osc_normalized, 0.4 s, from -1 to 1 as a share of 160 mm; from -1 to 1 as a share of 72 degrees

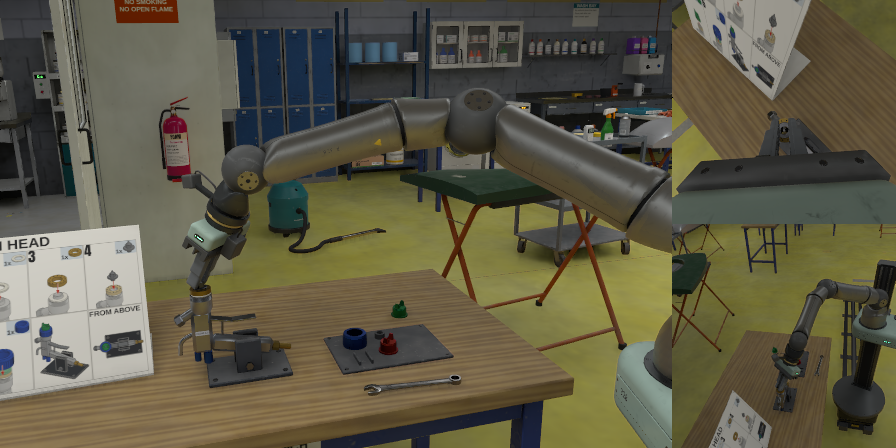R 781 -223 1036, 47 -19 -86, -37 -93 0, 12. Base. Camera 490 719 1383, 5 -96 -26, -100 -5 -2

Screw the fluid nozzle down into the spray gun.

[-0.002, -0.004, -0.001, -0.001, 0.000, -0.416, 0.82, 0.000, 0.000, 0.000]
